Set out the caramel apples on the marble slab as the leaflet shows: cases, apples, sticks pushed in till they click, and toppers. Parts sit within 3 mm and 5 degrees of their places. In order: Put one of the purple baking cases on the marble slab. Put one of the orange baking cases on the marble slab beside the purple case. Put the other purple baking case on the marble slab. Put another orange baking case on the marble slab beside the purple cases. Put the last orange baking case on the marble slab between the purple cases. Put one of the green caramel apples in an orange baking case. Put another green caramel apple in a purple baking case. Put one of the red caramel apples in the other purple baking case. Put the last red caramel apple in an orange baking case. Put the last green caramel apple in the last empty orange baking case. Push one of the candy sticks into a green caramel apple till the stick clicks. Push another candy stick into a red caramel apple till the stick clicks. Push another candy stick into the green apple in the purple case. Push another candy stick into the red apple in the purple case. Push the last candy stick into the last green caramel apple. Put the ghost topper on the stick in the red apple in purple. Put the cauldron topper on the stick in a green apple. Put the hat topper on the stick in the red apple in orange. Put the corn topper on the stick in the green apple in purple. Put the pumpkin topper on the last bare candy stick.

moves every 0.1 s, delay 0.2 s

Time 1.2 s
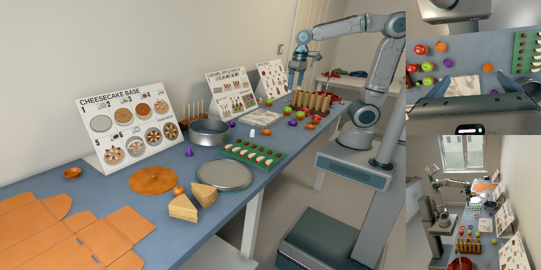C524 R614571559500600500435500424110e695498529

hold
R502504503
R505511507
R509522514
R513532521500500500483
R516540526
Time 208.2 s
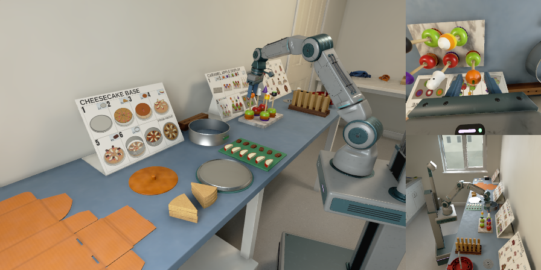C524 R569596602489599509439500421050e614522521

R502463497499500500531
R505455493
R509453487
R513460479
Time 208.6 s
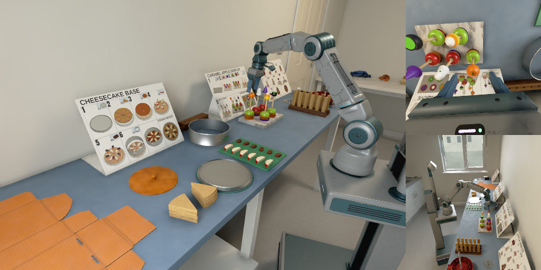C524 R570584601489599508439500421089e617519519

R516472474500500500500
R514485477
R511494483
R506502491
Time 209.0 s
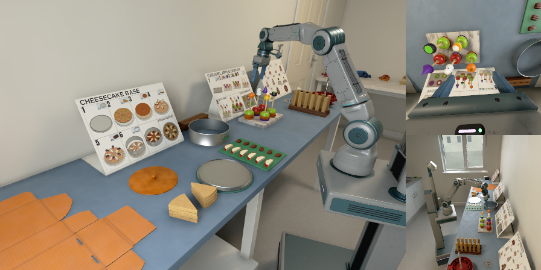C524 R575570593489599509439500421089e623512510

R503504496
hold
hold
hold
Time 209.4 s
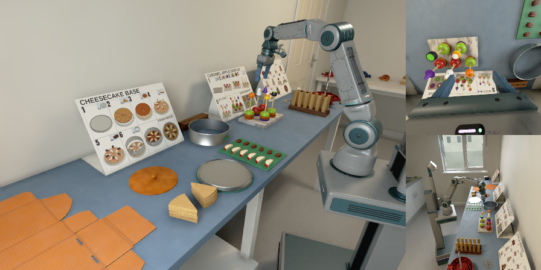C524 R577570590489599508439500421089e625510508

hold
hold
hold
hold
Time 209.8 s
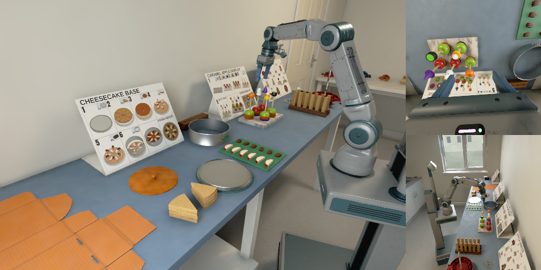C524 R577570590489599508439500421089e625510508

hold
hold
hold
hold
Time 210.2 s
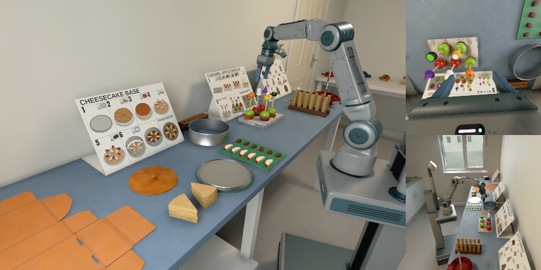C524 R577570590489599508439500421089e625510508

done
